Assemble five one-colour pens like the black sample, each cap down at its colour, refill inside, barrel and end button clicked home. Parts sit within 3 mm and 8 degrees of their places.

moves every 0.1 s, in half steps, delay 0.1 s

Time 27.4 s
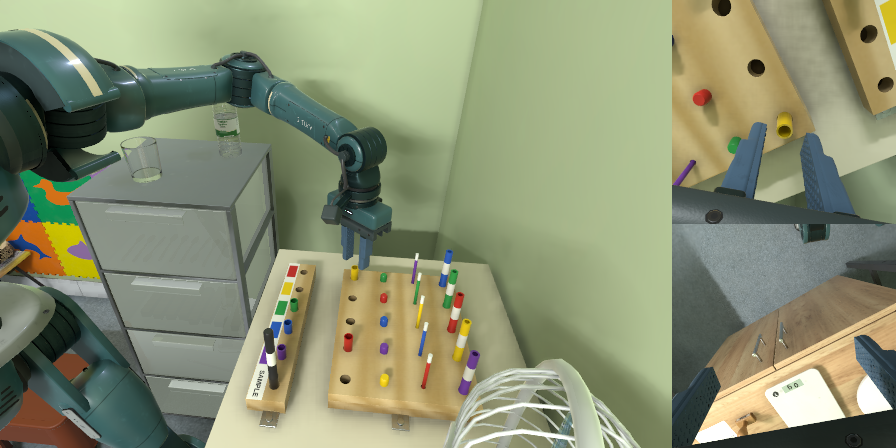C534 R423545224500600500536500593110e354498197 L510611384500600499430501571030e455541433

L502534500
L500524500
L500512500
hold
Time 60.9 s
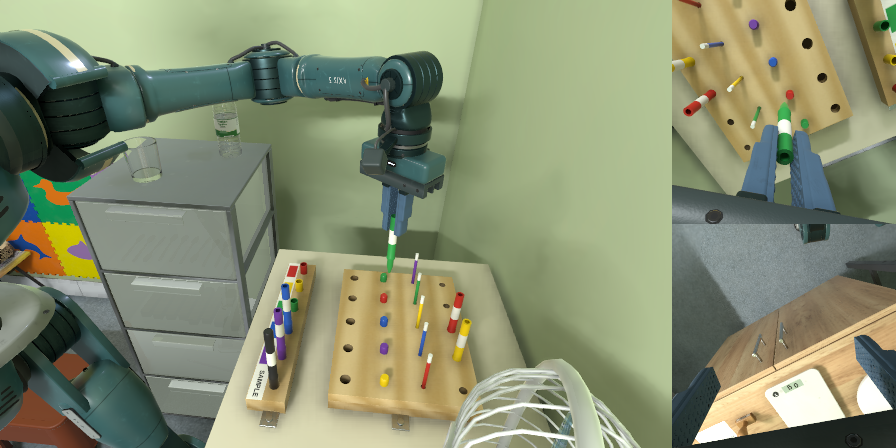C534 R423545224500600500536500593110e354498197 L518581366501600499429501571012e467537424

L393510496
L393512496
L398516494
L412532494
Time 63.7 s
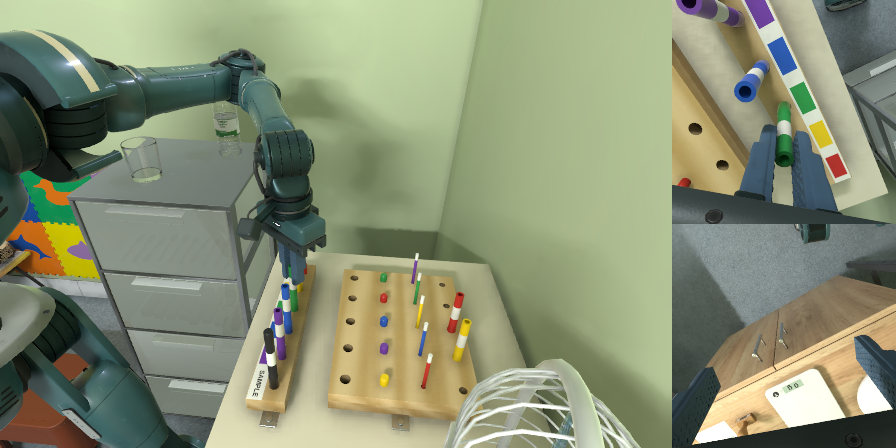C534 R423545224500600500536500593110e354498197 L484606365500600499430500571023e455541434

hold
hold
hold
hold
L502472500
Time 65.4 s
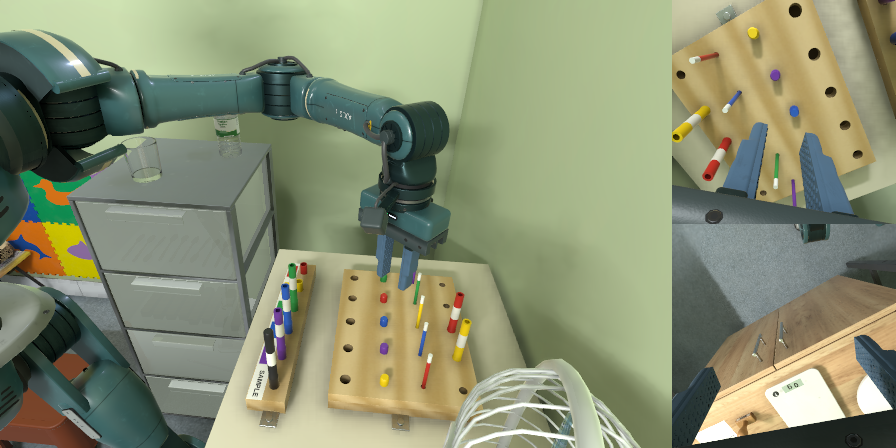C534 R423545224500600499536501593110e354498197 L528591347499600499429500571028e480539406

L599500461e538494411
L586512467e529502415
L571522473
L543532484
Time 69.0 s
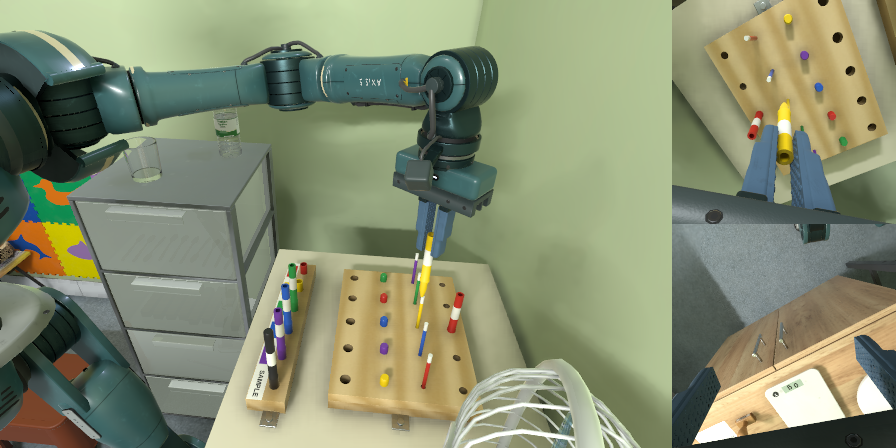C534 R423545224500600500536500593110e354498197 L528578351501600499430501571012e477535410

L402522556
L402522556
L404522556
L406522556
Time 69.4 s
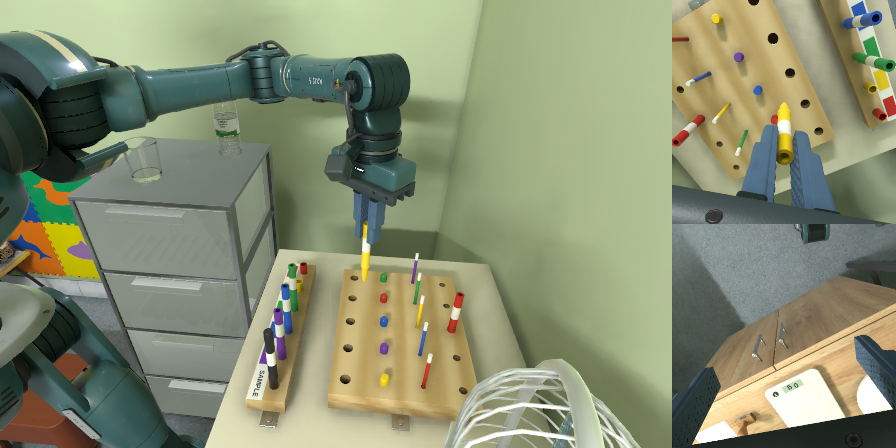C534 R423545224500600500536500593110e354498197 L508582363501600499430501571012e463537427

L406524556
L411532551
L425538543
L453542527
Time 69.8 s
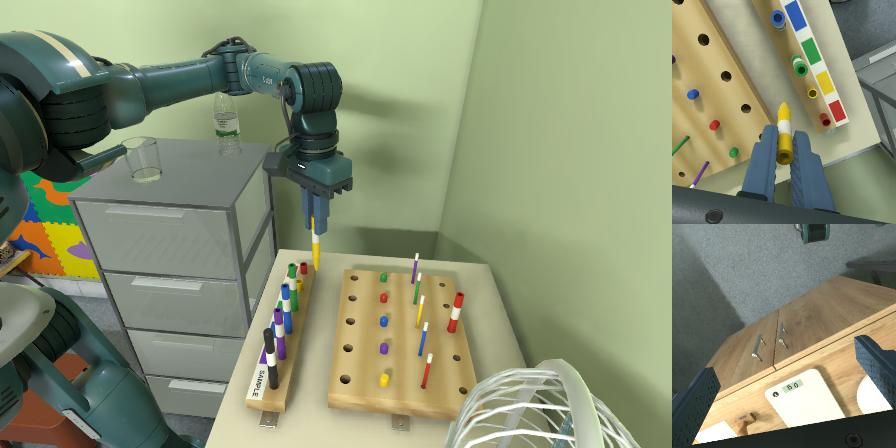C534 R423545224500600500536500593110e354498197 L489587374501600499430501571012e446536439

L480540511
L496526501
hold
hold
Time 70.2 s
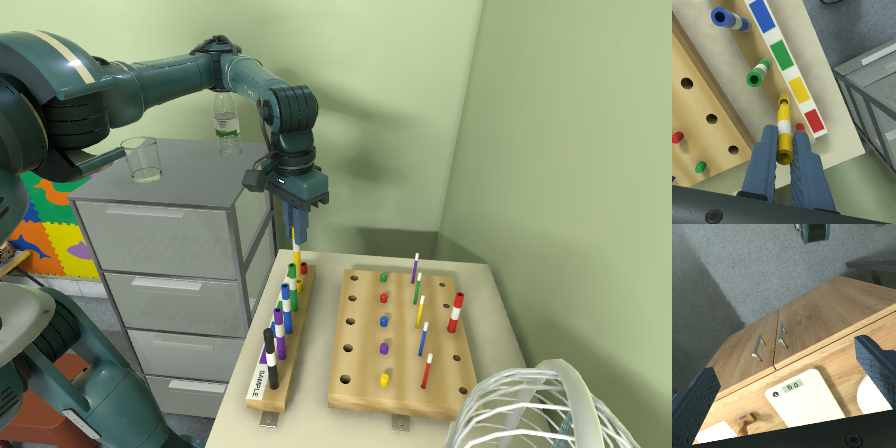C534 R423545224500600500536500593110e354498197 L485594377500600499430501571012e443536440

hold
L502508502
L503518505
L502526502
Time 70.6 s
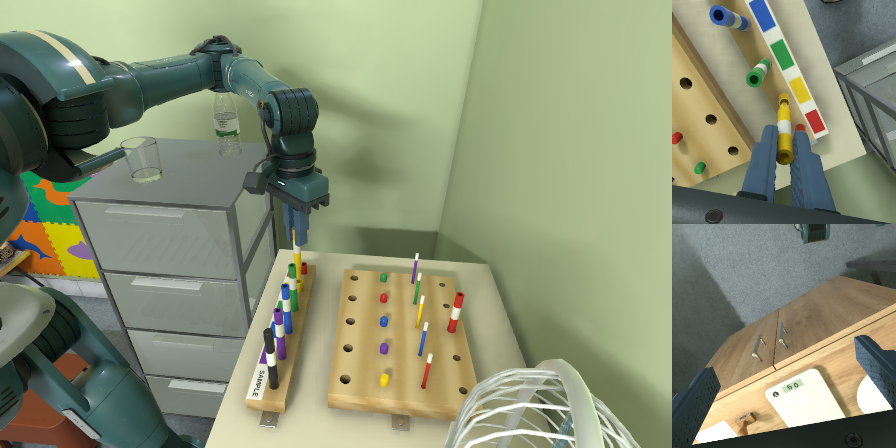C534 R423545224500600500536500593110e354498197 L485596377500600499430501571012e443536440

L500532500
L500536500
L500536500
L500536500
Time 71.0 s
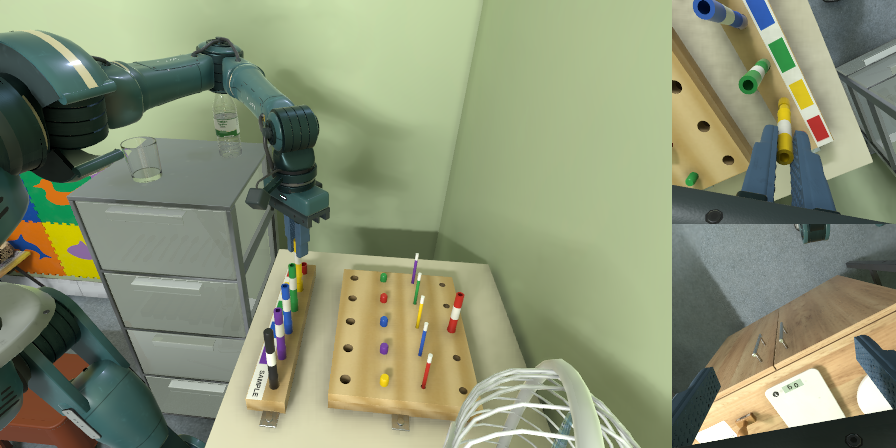C534 R423545224500600500536500593110e354498197 L485602377500600499430501571012e444537440

L500538500
L502534500
L500526500
L500528502
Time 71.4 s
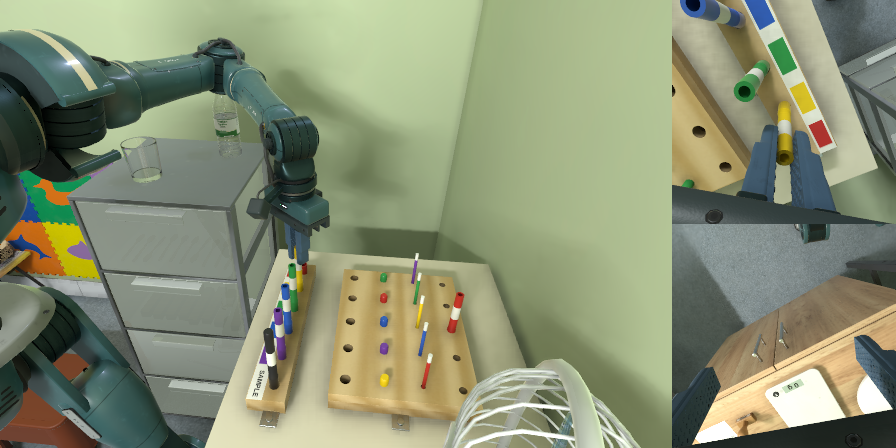C534 R422545224500600500536500593110e354498197 L485604377501600500429501571012e444537440

hold
hold
hold
L500514500
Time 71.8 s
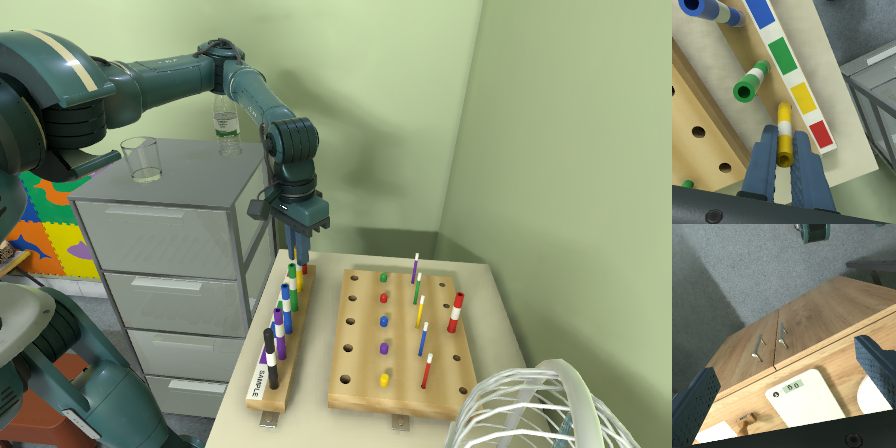C534 R422545224500600500536500593110e354498197 L485605377501600499429501571012e444537440

L500504500498500500516
L500502500
hold
L500498500500500500500
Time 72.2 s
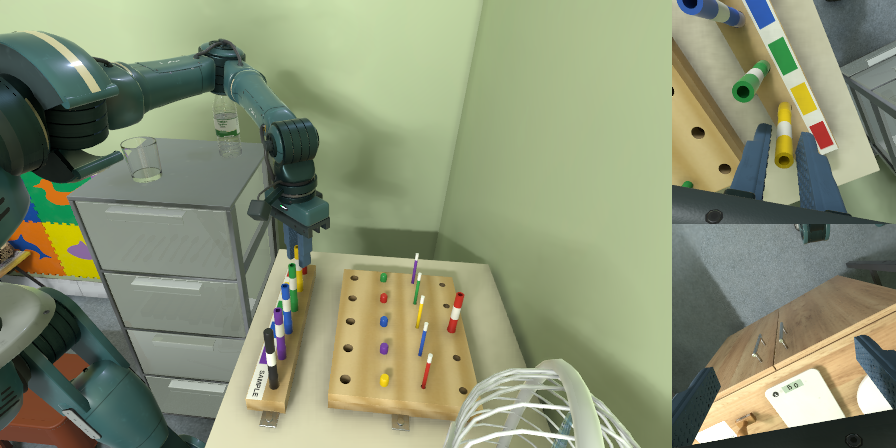C534 R423545224500600500536500593110e354498197 L485605377501600499429501571028e444537440

L500498500
hold
hold
hold
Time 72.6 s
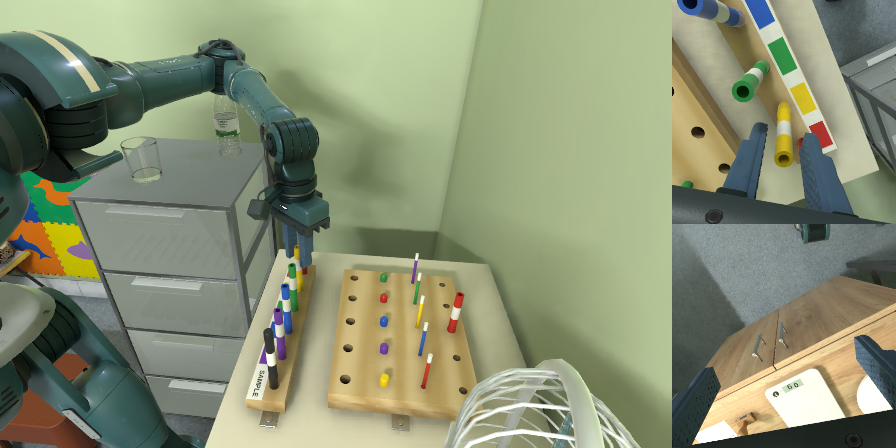C534 R423545224500600500536500593110e354498197 L485605377501600499429501571028e444537440

hold
L500472500
L502444498
L517436495
L536446487
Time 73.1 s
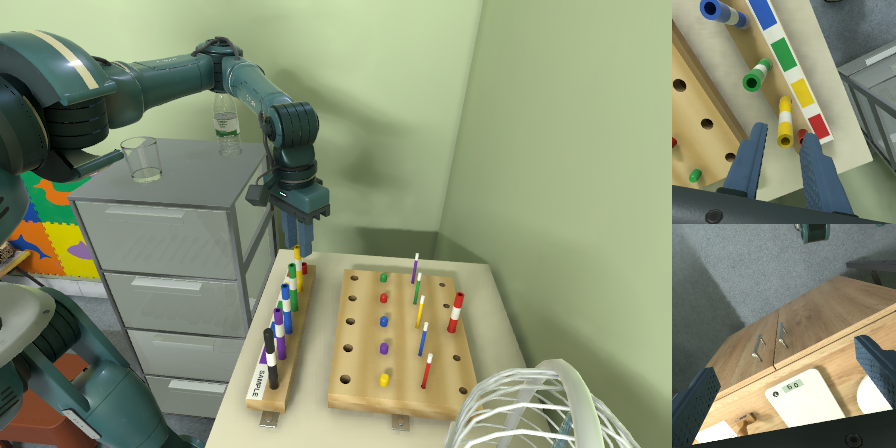C534 R423545224500600500536500593110e354498197 L486596377501600499429502571028e444537440

L564466476
L586486467e575504457
L599498463e579502449
L601500463e576502443
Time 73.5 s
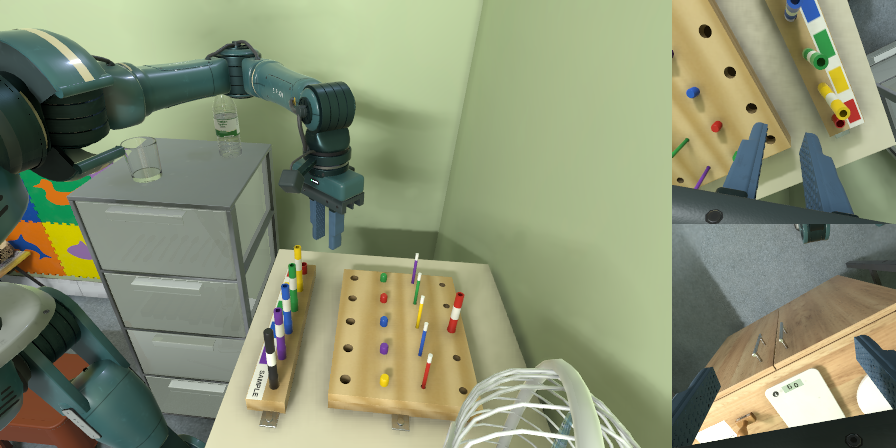C534 R423545224500600500536500593110e354497197 L503591370500600499429501571028e458537431

L599500463e568506442
L599498463e567506433
L599500463e564504429
L601502463e558500426
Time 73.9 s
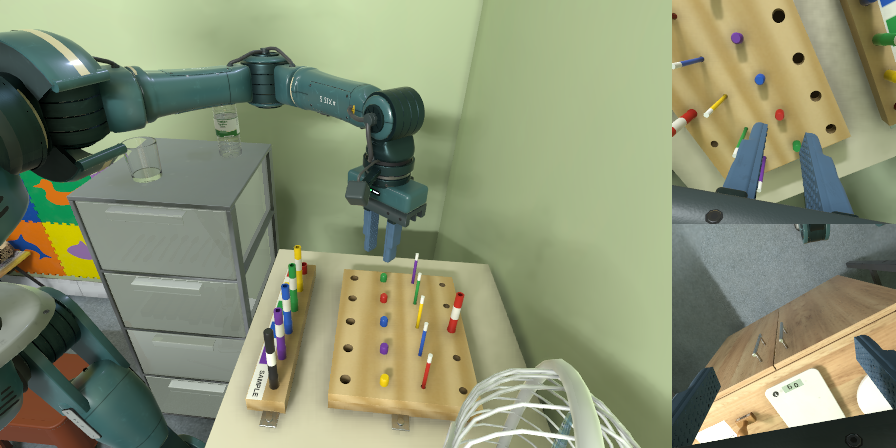C534 R423545224500600499536500593110e354497197 L524591362500600499429501571028e472539418

L601500463
L599500463
L586510467
L571522475
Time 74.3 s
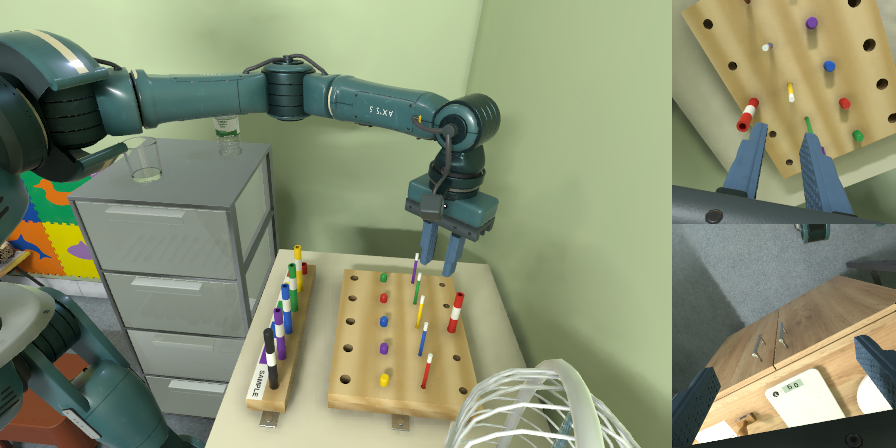C534 R423545224500600499536500593110e354498197 L544592355500600499429501571028e483539400

L543534486
L519538495
L506526501
hold
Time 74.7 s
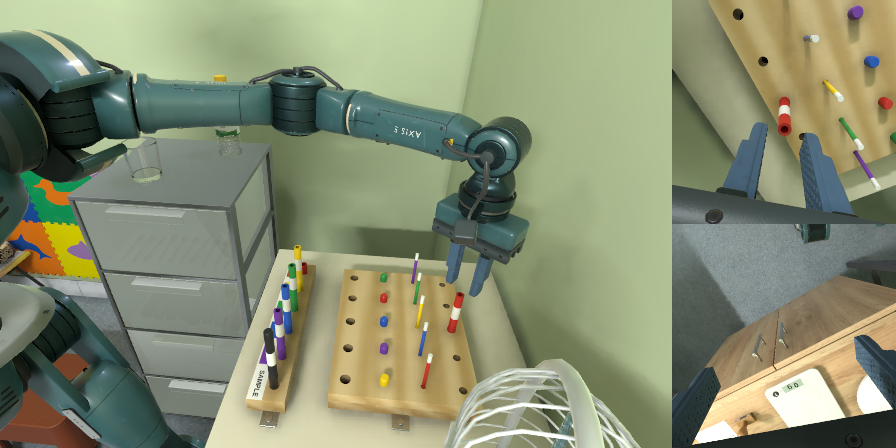C534 R423545224500600499536500593110e354498197 L549598353500600499429501571028e485541393

L500502502500500500500
hold
L500504500
L500516500
L500530500
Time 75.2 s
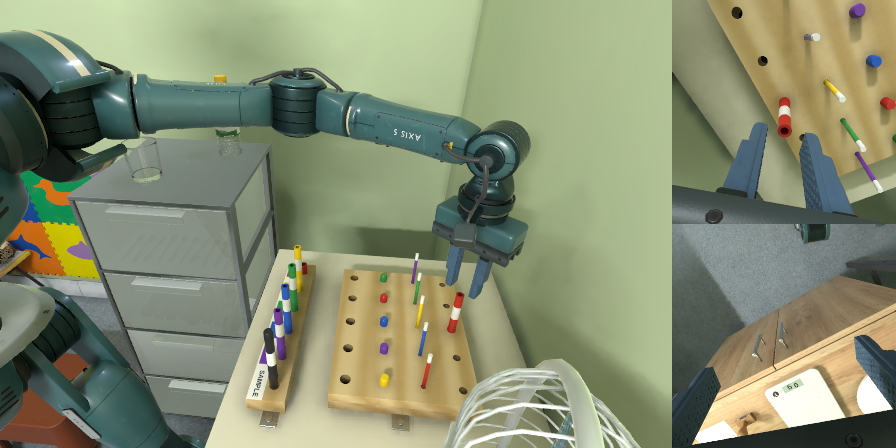C534 R423545224500600500536500593110e354498197 L549599353500600499429501571028e485542393

L500538500
L500538500500500500494
L500528500
L500516500
